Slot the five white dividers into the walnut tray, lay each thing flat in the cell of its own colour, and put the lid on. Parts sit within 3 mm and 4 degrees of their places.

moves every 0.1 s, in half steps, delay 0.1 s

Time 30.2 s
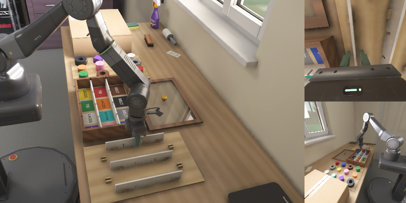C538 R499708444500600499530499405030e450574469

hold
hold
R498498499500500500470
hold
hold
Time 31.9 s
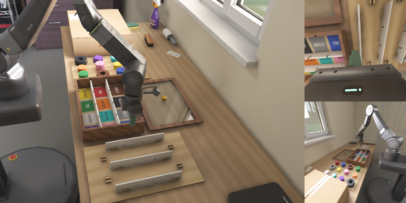C538 R493686450500600499530499405000e437559473

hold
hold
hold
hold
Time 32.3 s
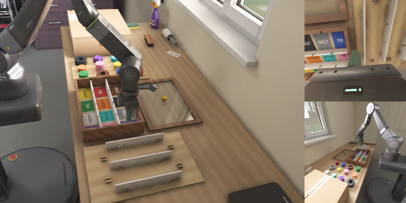C538 R490685452500600499530499405000e434556475

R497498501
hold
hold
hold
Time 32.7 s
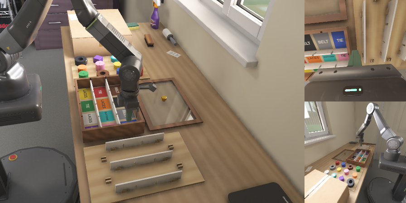C538 R490685452500600499530499405000e434556475

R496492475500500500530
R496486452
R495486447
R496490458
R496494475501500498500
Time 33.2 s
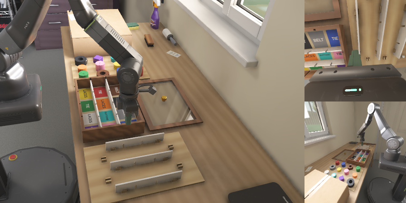C538 R490683444500600500530500405000e434556471

hold
R497498501500500500500
hold
hold
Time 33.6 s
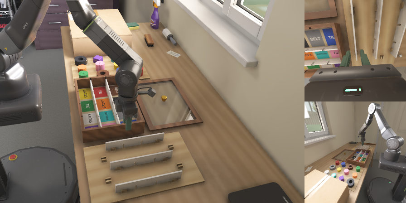C538 R490683441500600500530500405030e433556469

hold
R509516505
R523536508
R536562513
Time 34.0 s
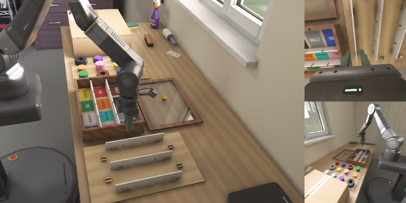C538 R491685442500600500530500405030e434557469

R540578514
R526582511
R511570506
R501550503
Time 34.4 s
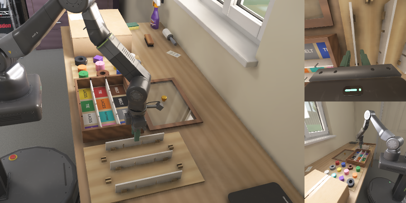C538 R498702444500600500530500405030e446569469

R499534502
R497516501
hold
R498498499
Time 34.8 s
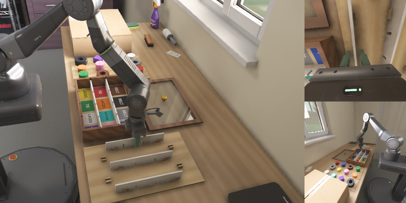C538 R498708444500600500530500405030e450574469

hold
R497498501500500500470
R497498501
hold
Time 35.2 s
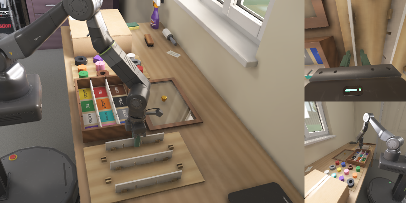C538 R498708444500600500530500405030e450575469

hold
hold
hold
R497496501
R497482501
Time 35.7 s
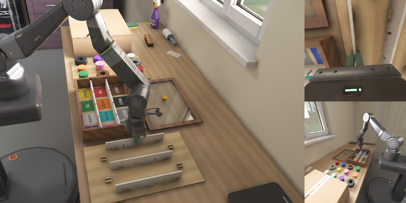C538 R499708444500600500530500405005e450575469

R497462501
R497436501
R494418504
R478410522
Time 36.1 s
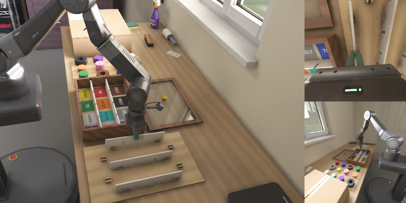C538 R498698444500600500530500405006e446570469

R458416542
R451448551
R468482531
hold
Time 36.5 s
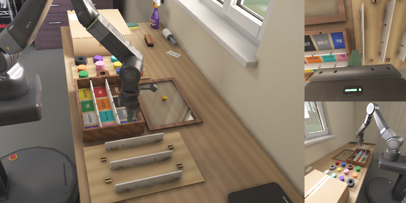C538 R490685452500600500530500405000e435556475

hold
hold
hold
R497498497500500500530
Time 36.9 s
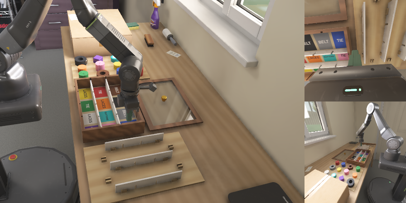C538 R490685452500600500530500405000e434556475

R496494475
R495488454
R494488449
R496490458
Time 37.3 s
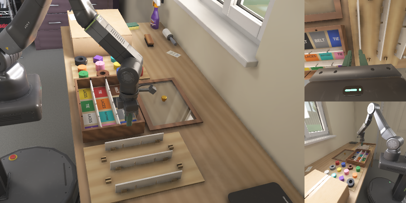C538 R490683445500600500530500405030e434556472

R498494476
hold
hold
hold
R507516505
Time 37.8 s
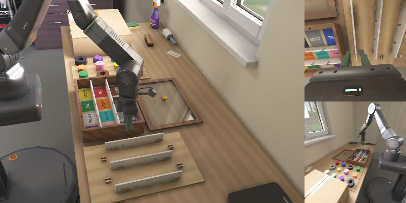C538 R490683441500600500530500405030e433556469

R520538509
R533564514
R537578515
R524580510
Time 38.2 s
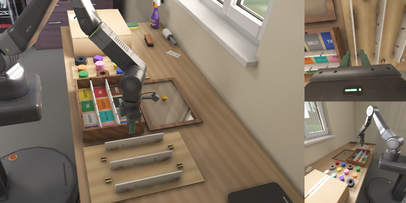C538 R494691442500600500530500405030e440562469

R509570503499500497500
R502550501
R499534502
R497516501
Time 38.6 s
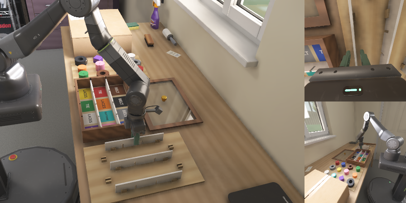C538 R498706443500600500530499405030e449573469

hold
hold
hold
R499498502500500500470
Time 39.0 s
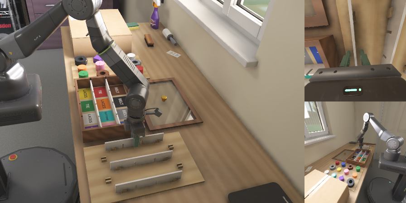C538 R498708443500600499530499405030e450574469

hold
R497498501
hold
hold
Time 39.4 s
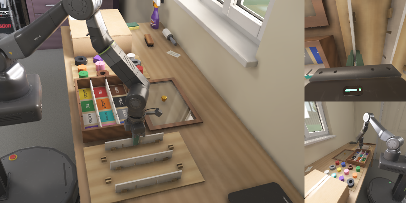C538 R498708444500600500530499405005e450574469

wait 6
R497494501
R497490501
R497486501
R499486502
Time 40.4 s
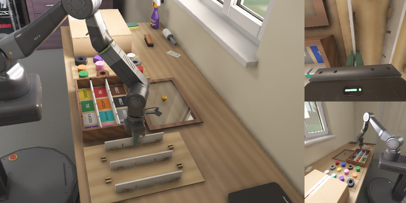C538 R498707444500600500530499405005e449574469

R499490502
R497494501
hold
hold
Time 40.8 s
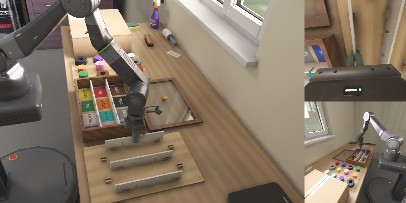C538 R498706444500600499530499405005e448572469

R497474501
R497444501
R490414509
R478402522
R451424551
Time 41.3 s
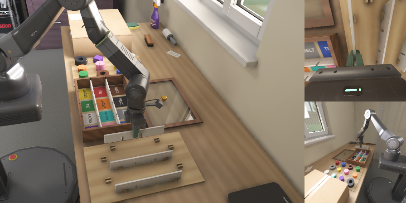C538 R497695444501600500530499405005e443565470

R426458578
R413484590
R410496589
R418508582
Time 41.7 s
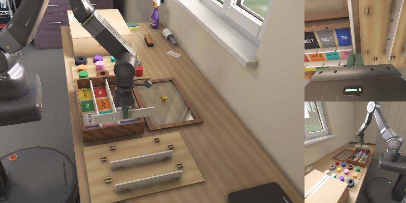C538 R484685459501600499530499405005e430552479

R431516569
R454522546
R475524523
R489518507
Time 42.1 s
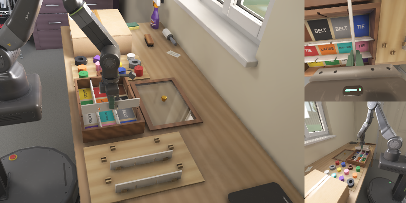C538 R470688474501600499530499405005e426549488

R497506501
hold
hold
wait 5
R498502499
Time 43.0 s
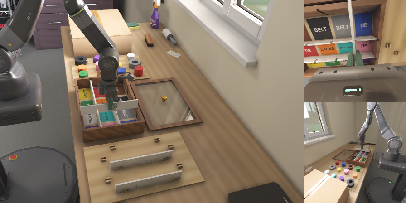C538 R469690475500600500530499405005e427550488

R500508500
R500512500
R498514499
R498516499
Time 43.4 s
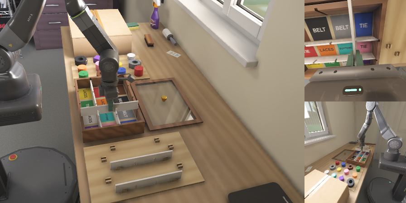C538 R469692475500600500530499405005e429551488

R497518501
R498528499500500500500
R498534499
R498536499
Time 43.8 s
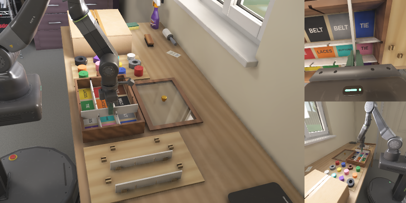C538 R469698475500600500530500405005e432554489

R498534499
R498524499
R498518499
R498512499
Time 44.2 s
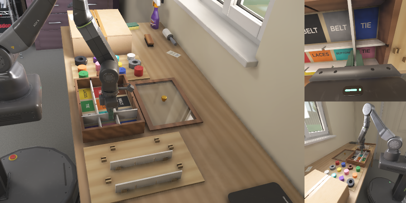C538 R469704475500600500530500405005e438559489

R498510499
R498508499
R498508499
hold
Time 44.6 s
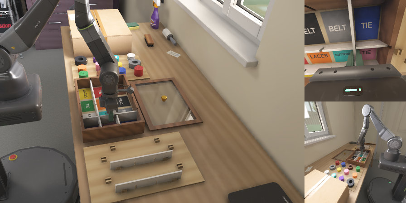C538 R469707475500600500530500405005e440561489

hold
R498500499500500500525
hold
hold
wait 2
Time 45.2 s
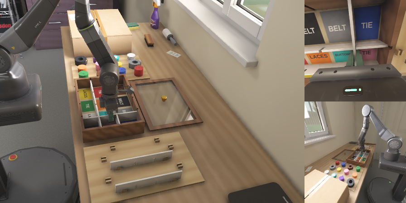C538 R469707475500600500530500405007e440561489

hold
R497496501
R497480501
R497458501
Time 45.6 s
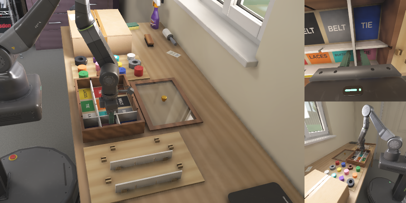C538 R469707474500600500530500405030e440561489

R500434500
R502420494
R512412472
R524418445
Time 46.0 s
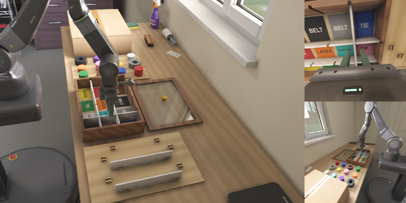C538 R469694474500600500530500405030e431552488

R537448413
R547480396
R552496389
R550500388
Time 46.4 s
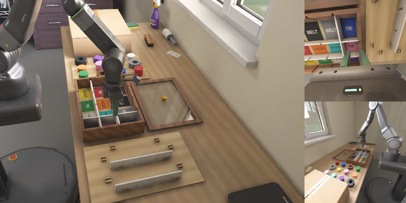C538 R477683457500600500530500405030e426549478

R550500388
R550498388
R549498390
R549498390
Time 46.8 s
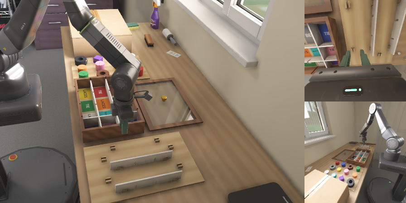C538 R488683432500600500530500405030e433556464

R549498390
R546498391
R543498403
R535498417
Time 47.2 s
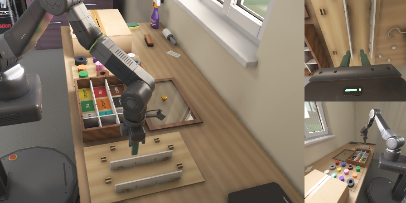C538 R498683408500600500530500405030e439567451

R527498440
R518498462
R506498483
R499498496
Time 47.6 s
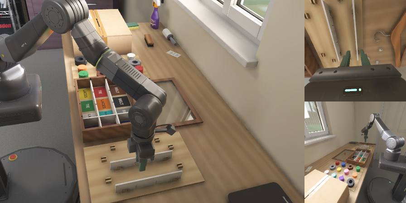C538 R504683394500600500530500405030e442576443

hold
hold
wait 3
R499496504
hold
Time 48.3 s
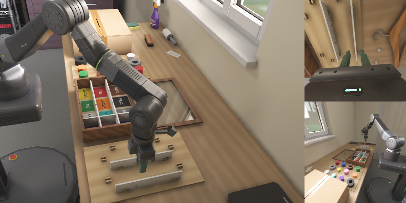C538 R505683393500600500530500405030e442576443

R497498503
hold
hold
R509516503
R523536508
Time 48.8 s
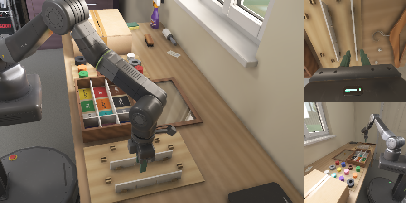C538 R505683393500600500530500405030e442576443

R535564514
R540578514
R526582509
R511570506
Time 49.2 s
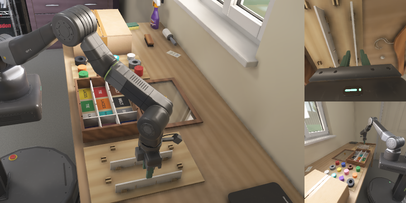C538 R512695396500600500530500405030e449587443

R501550503
R499532502
R497516501
hold
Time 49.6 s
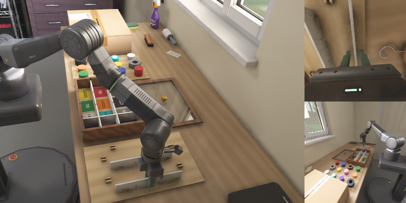C538 R513708396500600500530500405030e453595442

hold
R498498499500500500470
hold
hold
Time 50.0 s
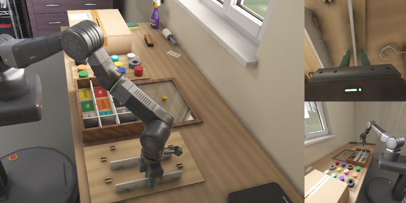C538 R513708396500600500530500405030e453595442

hold
hold
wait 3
R499496502
R499484502
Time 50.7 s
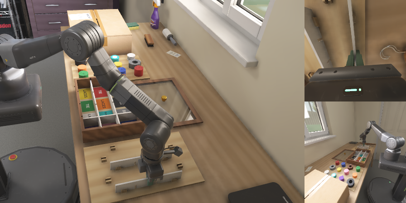C538 R513708396500600500530500405005e453595442

R497468501
R497446501
R496426505
R486410521
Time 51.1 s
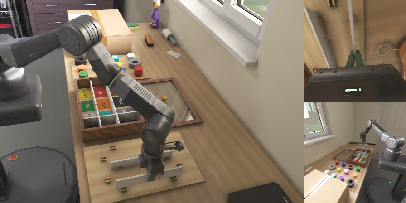C538 R513700396500600500530500405005e452592443

R474406544
R459434575
R447472598
R441494609
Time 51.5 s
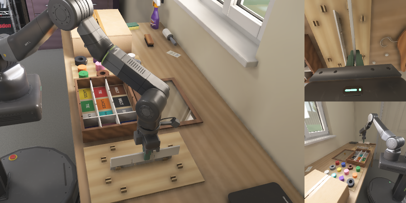C538 R507685408500600500530500405005e445575450

R440496610
R440498610
R440498610
R438498612
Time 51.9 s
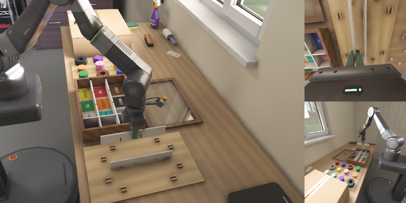C538 R495685432500600500530499405005e438562463

R438498612
R440498610
R441498609
R440498610
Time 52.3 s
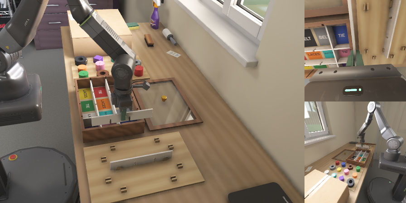C538 R483685456500600499530499405005e431553476

R440498610
R440498610
R442500607
R445508595
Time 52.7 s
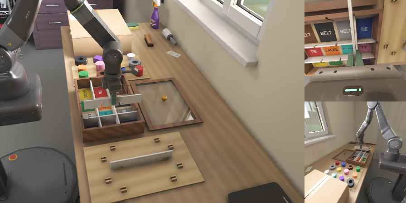C538 R471685480500600499530499405005e424548490

R455516580
R471524551
R485526524
R495516509
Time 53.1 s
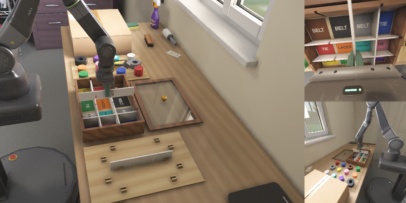C538 R463689495500600499530500405005e421547500

hold
hold
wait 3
R499500497
hold
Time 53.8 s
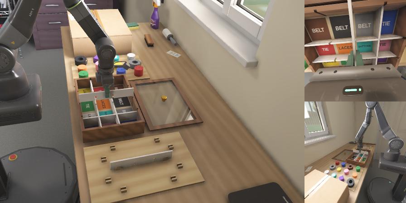C538 R463690496500600500530500405005e423548501

hold
hold
R498502499
R498506499
R498510499
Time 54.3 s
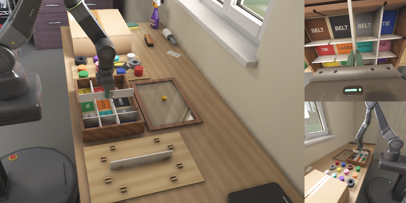C538 R463691495500600500530500405005e423548501

R498512499
R498516499
R498520499
R498528499
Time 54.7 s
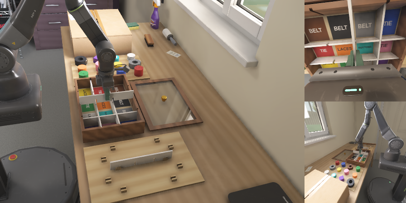C538 R463694495500600500530500405005e425550502

R498534499
R498534499
R498532499
R498526499
